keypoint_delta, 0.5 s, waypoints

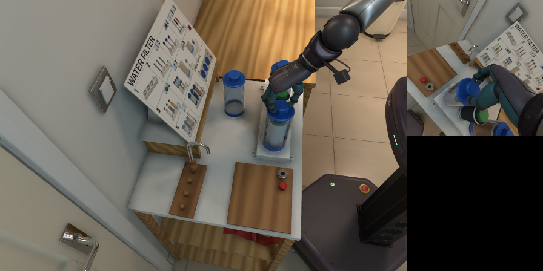R 162 632 528, 0 100 0, -99 0 -14, 34, tips 15 21 124, 24 70 125, 6 70 125, -10 42 56, -22 42 51. Base. Camera 868, -8 82 57, 100 9 0

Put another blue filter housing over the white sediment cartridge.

R499509500487499499516499503t504541484i497480494m499480492r500500500l500500500 B500500500
